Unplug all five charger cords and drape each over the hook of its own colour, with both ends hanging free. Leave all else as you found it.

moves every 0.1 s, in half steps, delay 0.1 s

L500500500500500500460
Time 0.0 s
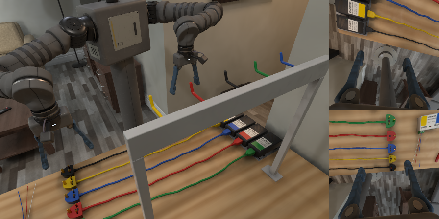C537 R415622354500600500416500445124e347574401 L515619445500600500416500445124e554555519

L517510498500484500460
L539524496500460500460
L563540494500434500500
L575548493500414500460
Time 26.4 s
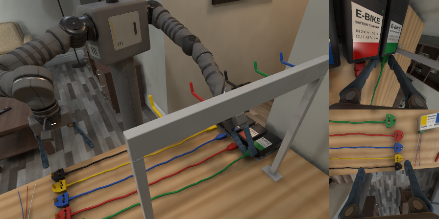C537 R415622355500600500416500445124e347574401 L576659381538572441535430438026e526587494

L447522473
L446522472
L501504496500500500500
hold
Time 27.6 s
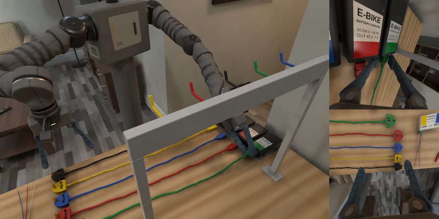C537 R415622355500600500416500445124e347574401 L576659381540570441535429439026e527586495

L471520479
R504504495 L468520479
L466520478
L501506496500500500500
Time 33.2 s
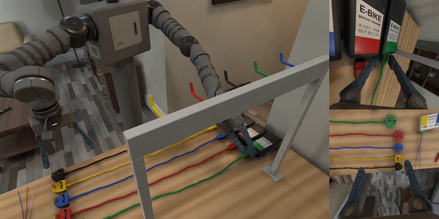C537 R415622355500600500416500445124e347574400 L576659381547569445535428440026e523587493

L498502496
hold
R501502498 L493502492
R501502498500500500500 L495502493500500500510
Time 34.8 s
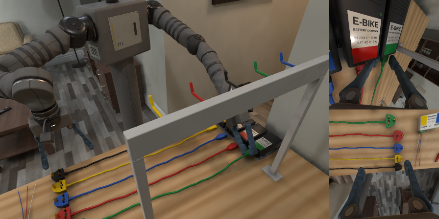C537 R415623354500600500416500446124e347573401 L575659382528572437535431437031e532587499

hold
L509502505501498498469
hold
hold
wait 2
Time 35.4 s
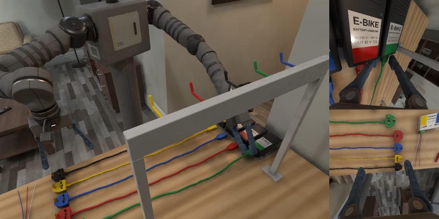C537 R415623354500600500416500446124e347573401 L576659382528572437536431437031e532588499

hold
R502498501 L509500507501500498500
hold
hold
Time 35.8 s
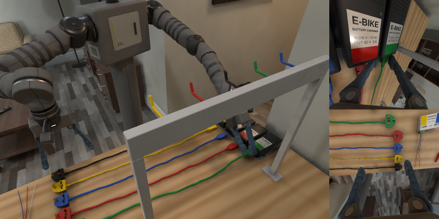C537 R415623354500600500416500446124e347573401 L576659382528572437535431437027e531588499

hold
hold
L498498503500500500500
L488498498
L484498495499502502500
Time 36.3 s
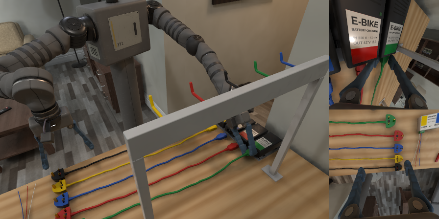C537 R415623354500600500416500446124e347573401 L576659382528573437535431436027e531588498

L482498493
L479498494
L476498491
L475498490498502503500
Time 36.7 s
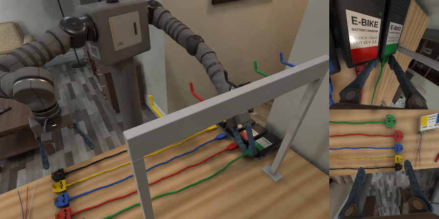C537 R415623354500600500416500446124e347573401 L576659382528573437535431436027e531588498

R500500500
L470496489
L469496488498504503500
hold
R497500500 L467496487
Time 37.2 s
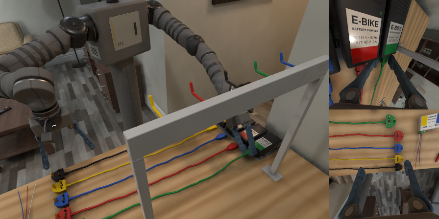C537 R415623354500600500416500446124e347574401 L575659381528572437535431437027e531588498

L466496485
L463496486
L461496484
hold
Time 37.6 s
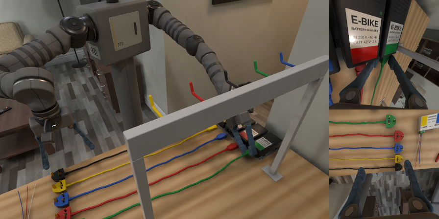C537 R415623354500600500416500446124e347574401 L575659381528573437535431436027e531588498

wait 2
L460496483
L458496482496506505500
L457496481
L454496481
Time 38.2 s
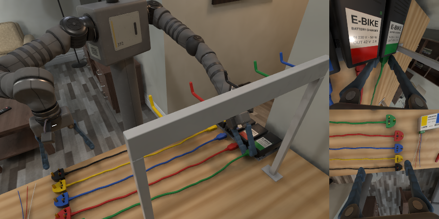C537 R415623354500600500416500446124e347574401 L575659381528573437535431436026e531588498

L452496480
L451496479
hold
L449496477
L447496476496506505500
hold
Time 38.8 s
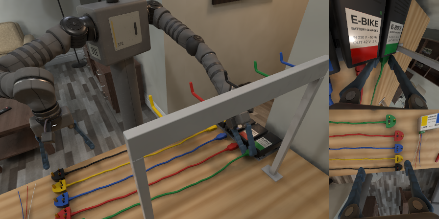C537 R415623354500600500416500446124e347574401 L575659381527573437535431436026e531588498

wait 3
L447492476
hold
L446490475
L446488475
L446486475
hold
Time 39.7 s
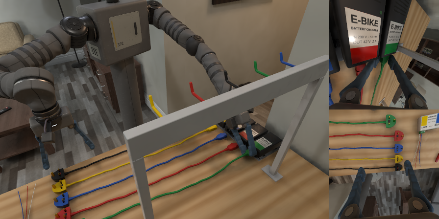C537 R416623354500600500416500446124e347574401 L575659381527573437535432436026e531588498

L444484474
L444482474
hold
L443480472
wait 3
L442486474
L443488475
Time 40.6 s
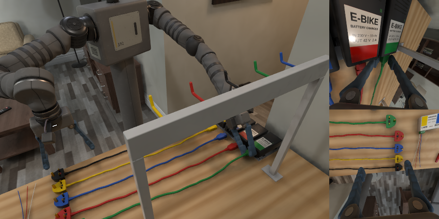C537 R416623354500600500416500446124e347574401 L575660381527573437536432436026e530588498

L445490476493510502500
R496498502 L447490476496510499500
L452490480498510496500
L457488484500510497500
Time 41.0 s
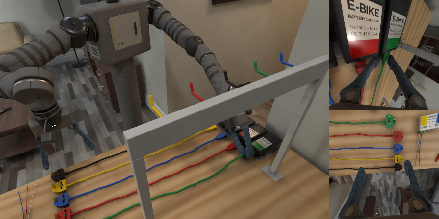C537 R415623354500600500416500446124e347574401 L572660379525572436533431436022e530589498

R497500500 L457488484499506502500
L457488484495500506500
L458486482494496511500
L458486482494496511500
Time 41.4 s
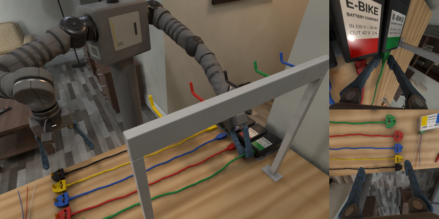C537 R415623354500600500416500446124e347573401 L572660379525572435533431436021e530589498

L455486482497500508500e501488496
L455488482498504503500
L455488482499506502500
L458488485
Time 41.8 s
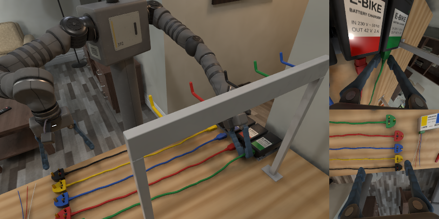C537 R415623354500600500416500446124e347573401 L571660379525572435536431437021e530588497

hold
hold
L484486498500502500500
R499498502
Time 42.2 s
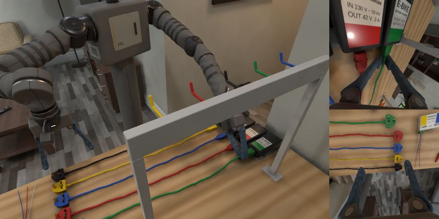C537 R415623354500600500416500446124e347573401 L568660377523572434535431437004e529588497

hold
R498498503
L486486499
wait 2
L484492495
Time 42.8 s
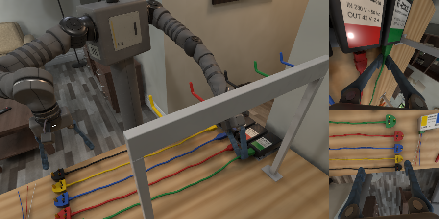C537 R415623354500600500416500446124e347573401 L568660377523572434535431437004e528588497

L482498493
L479500491
L475498490500502503500
R500500500 L473498489
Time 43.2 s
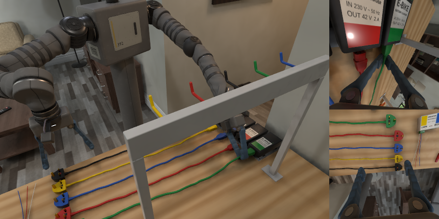C537 R415623354500600500416500446124e347573401 L568660377524571434534430437003e527589496

L470498489
L469498488499504502500
L469496488
L466496488
